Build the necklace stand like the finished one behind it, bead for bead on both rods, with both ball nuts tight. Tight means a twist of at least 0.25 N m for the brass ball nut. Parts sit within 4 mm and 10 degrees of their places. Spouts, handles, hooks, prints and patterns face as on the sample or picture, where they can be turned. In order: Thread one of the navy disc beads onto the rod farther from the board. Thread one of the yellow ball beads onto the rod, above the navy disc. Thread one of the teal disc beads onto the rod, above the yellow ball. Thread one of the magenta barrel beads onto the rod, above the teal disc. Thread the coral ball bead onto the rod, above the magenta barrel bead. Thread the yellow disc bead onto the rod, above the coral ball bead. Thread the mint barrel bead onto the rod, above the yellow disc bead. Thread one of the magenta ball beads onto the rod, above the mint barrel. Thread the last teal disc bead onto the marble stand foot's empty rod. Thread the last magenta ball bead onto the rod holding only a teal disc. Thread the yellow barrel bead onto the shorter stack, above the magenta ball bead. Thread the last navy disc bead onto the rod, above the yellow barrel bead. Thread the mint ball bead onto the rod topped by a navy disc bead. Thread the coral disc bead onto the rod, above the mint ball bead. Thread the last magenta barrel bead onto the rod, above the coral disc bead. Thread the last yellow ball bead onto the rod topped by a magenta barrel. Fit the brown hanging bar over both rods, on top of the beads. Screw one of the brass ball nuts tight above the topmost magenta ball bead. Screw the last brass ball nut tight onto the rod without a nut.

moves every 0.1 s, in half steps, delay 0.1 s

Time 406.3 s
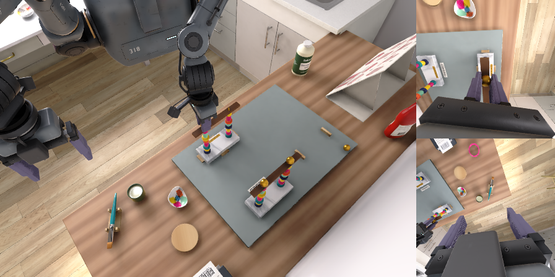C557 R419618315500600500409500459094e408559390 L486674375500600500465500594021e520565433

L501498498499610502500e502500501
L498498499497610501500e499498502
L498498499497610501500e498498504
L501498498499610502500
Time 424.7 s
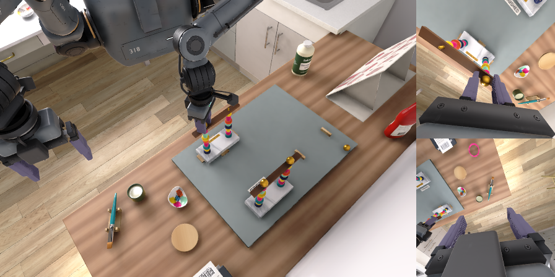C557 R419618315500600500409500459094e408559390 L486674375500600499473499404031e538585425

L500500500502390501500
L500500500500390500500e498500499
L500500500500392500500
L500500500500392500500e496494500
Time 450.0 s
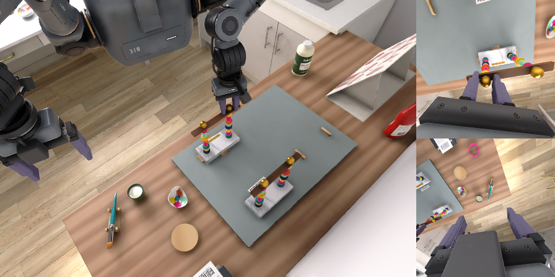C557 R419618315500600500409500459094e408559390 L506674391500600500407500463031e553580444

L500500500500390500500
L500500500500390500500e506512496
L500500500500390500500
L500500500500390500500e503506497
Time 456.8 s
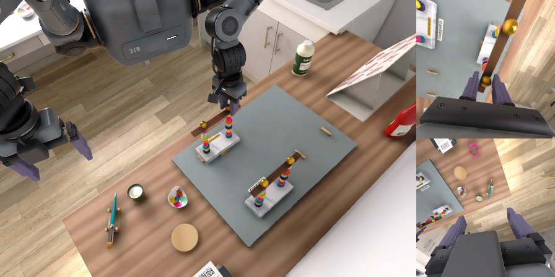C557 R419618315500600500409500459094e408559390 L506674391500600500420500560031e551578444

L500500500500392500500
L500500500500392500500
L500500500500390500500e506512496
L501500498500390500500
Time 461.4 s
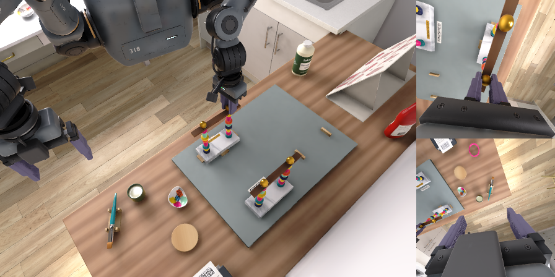C557 R419618315500600500409500459094e408559390 L506674391500600500438500579021e546571447

L497500497498610499500e498500499
L497500497498610499500
L499500497500610500500
L497500497500610500500
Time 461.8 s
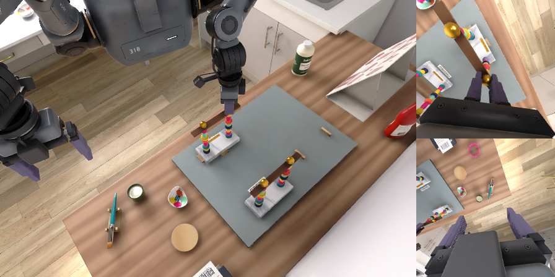C557 R419618315500600500409500459094e408559390 L506674391500600500517500599021e546571447

L497500497500610500500
L498500499500602500500
L498500499500562500500
L498500499500522500500
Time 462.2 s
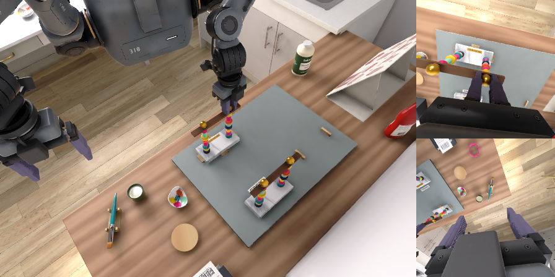C557 R419618315500600500409500459094e408559390 L506674391500600500580500560021e543568447

hold
hold
L498500499500500500510
hold
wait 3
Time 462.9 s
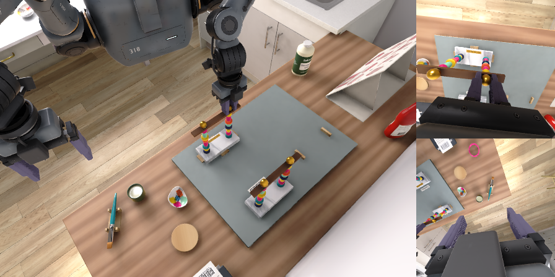C557 R419618315500600500409500459094e408559390 L506674391500600500583500556021e543568447

hold
L500500500500492500500
L500500500500454500500
L500500500500412500500
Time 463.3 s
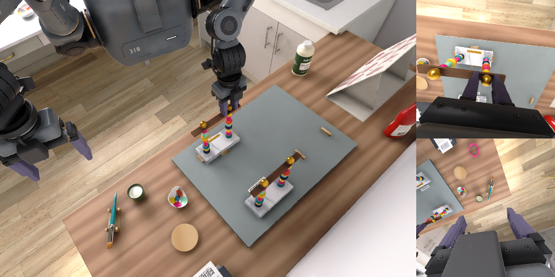C557 R419618315500600500409500459094e408559390 L506674391500600500582500558031e543568447

L502500501500394500500e516514498
L502500501500390500500
L500498500500390500500
L500500500500392500500e512514497
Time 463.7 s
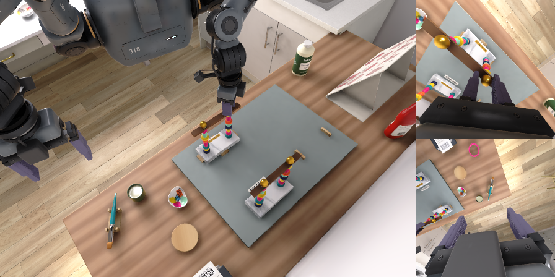C557 R419618315500600500409500459094e408559390 L506674391500600500521500598031e546571446

L500500500500392500500
L500500500500390500500
L500500500500390500500e511514494
L498500499500392500500
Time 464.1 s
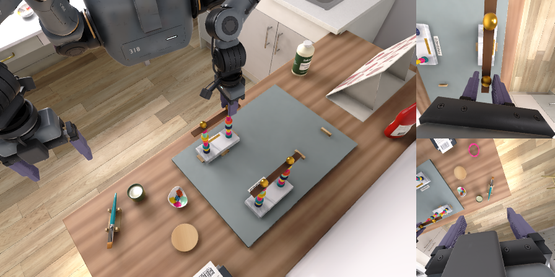C557 R419618315500600500409500459094e408559390 L506674391500600500442500581031e549575445

L500500500500392500500
L500500500500390500500e510514498
L500500500500390500500
L500500500500392500500
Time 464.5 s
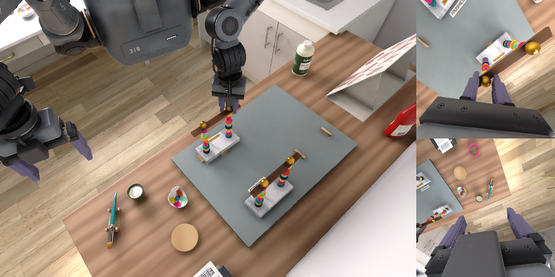C557 R419618315500600500409500459094e408559390 L506674391500600500401500512031e552578444

L500500500500392500500e508512497
L500500500500390500500
L500500500500390500500
L500500500500390500500e508512497
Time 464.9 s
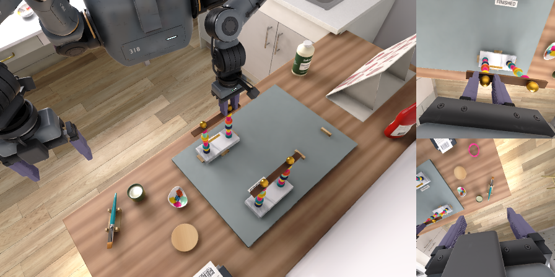C557 R419618315500600500409500459094e408560390 L506674391500600499424500435031e554581443

L500500500500390500500
L500500500500390500500e506512496
L500500500499392502500e500500500
L500500500499392502500e494488504
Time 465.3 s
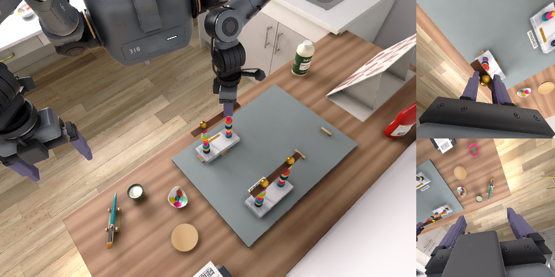C557 R419618315500600500409500459094e408560390 L506674391500600499498499400031e555585443

L500500500502390501500
L500500500502390501500
L500500500500390500500e500498500
L500500500500392500469e490486502
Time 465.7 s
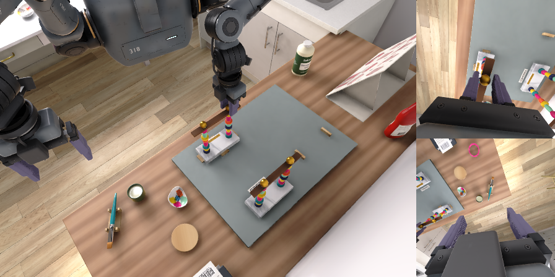C557 R419618315500600500409500459094e408559390 L506674391500600500572500431031e556585442

L500500500500392500500
L500500500500398500500e505508498
L500500500500436500500
L500500500500478500500
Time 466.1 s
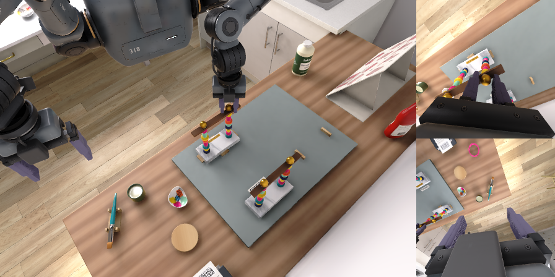C557 R419618315500600500409500459094e408559390 L506674391500600500600500505031e555584442

L500500500
hold
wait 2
L500500500500546500500
L500500500500592500500e495488507
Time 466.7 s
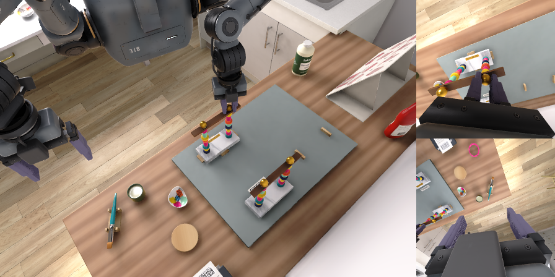C557 R419618315500600500409500459094e408559390 L506674391501600500599500514021e555584442

L500500500500608500500
L500500500500608500500e493486506
L502500501500610500500
L503500499500610500500e491484505
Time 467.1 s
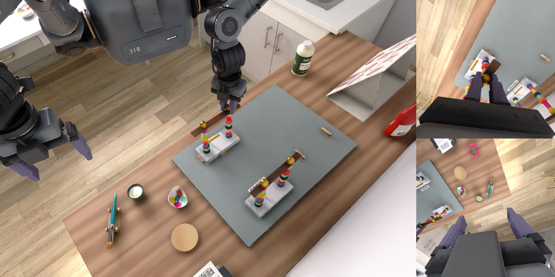C557 R419618315500600500409500459094e408559390 L505674391500600500582500443021e554582443

L503500499500610500500
L503500499498608499500e489484504
L503500499498608499500
L503500499498610499500
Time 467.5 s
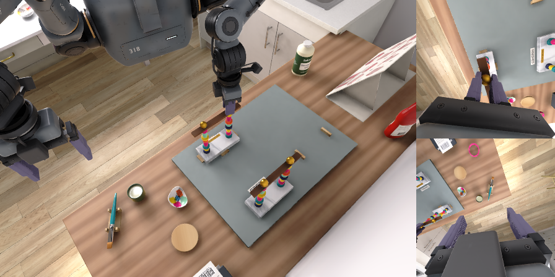C557 R419618315500600500409500459094e408559390 L505674391500600500512500401021e552579444

L503500499498610499500e486482507
L501500498498608499500
L501500498496610498500
L502500496496610498500e485482504
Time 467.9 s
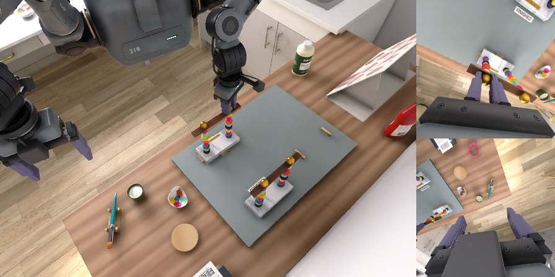C557 R419618315500600500409500459094e408559390 L506674391499600501435500424021e550575445

L500500496498610499500
L500500496498610499500
L499500497498610499500e483482504
L497500497498610499500e491492501
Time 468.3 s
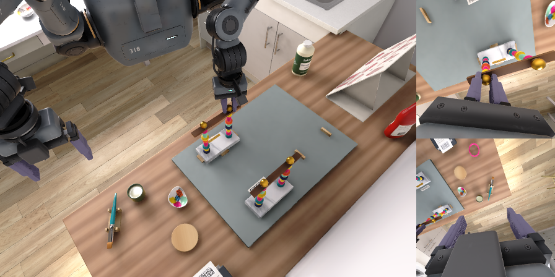C557 R419618315500600500409500459094e408559390 L506674391500600500400500497021e547572446

L497500497498610499500
L498502495498608499500
L498502495498608499500e502502496
L497502497498610499500e508508497
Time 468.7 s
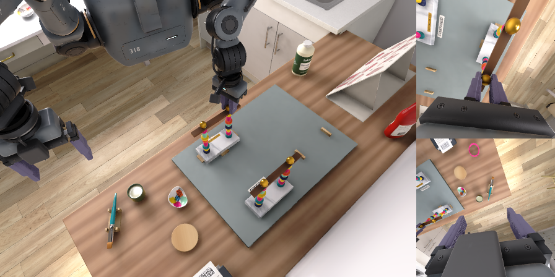C557 R419618315500600500409500459094e408559390 L506674391500600500430500572021e545570447

L497502497498610499500
L497502497499610502500
L497500497500610500500e501502498
L497500497498610499500
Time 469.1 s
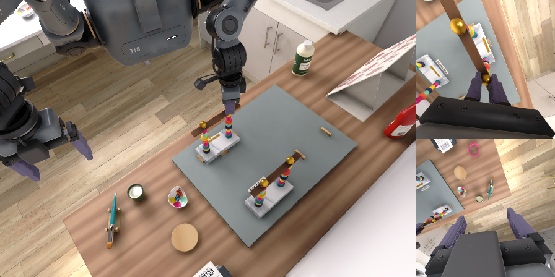C557 R419618315500600500409500459094e408559390 L506674391500600500506500600021e545570447

L497500497500610500500
L496500498500602500500
L496500498499564502500
hold
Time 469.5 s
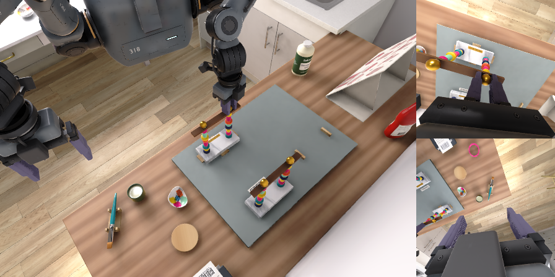C557 R419618315500600500409500459094e408560390 L506674391500600500577500564021e544570447

L498500499499504502500
hold
hold
L498500499500500500510
hold
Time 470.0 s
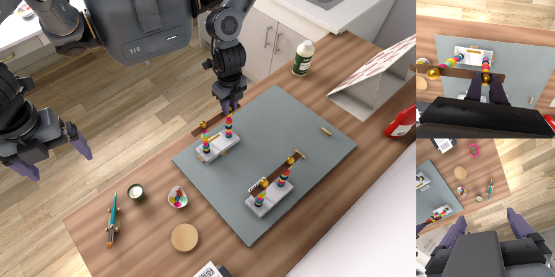C557 R419618315500600500409500459094e408560390 L506674391500600500582500557021e544569447

hold
hold
L500500500500494500500
L500500500500458500500
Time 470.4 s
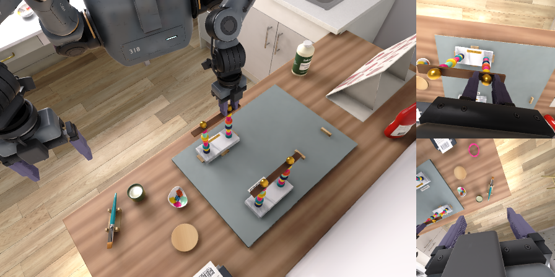C557 R419618315500600500409500459094e408560390 L506674390500600500583500556031e544569447

L500500500500420500500e511508500
L500500500500402500500
L500500500500400500500
L500500500500400500500
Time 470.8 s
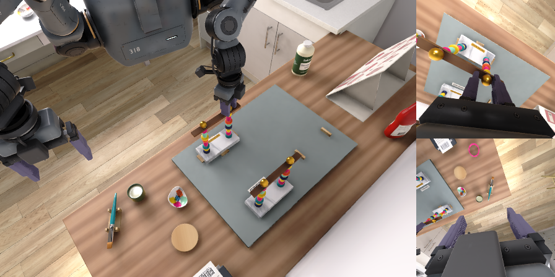C557 R419618315500600500409500459094e408560389 L506674390500600500545500589031e546571446

L500498500500402500500e512510498
L500500500500400500500
L500500500500400500500
L500500500500400500500e510512498
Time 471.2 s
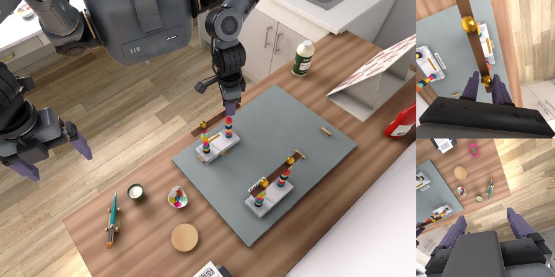C557 R419618315500600500409500459094e408559390 L506674390500600500471500596031e549575445

L500500500500400500500
L500500500500400500500
L500500500500408500500
L500500500500442500500e503504499
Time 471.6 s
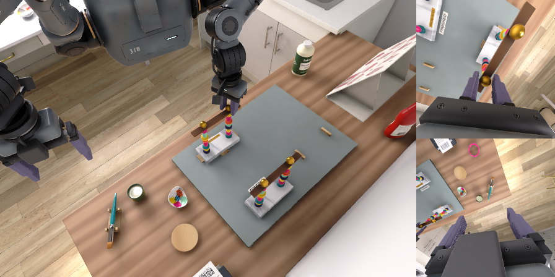C557 R419618315500600500409500459094e408559390 L506674391500600500413500549031e551578445

hold
hold
L500500500500500500469
hold
hold
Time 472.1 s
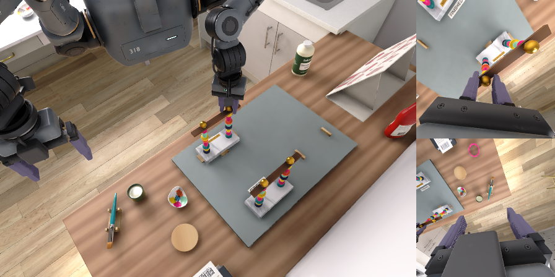C557 R419618315500600500409500459094e408560390 L506674391500600500403500525031e552578444

hold
hold
hold
L500500500500508500500
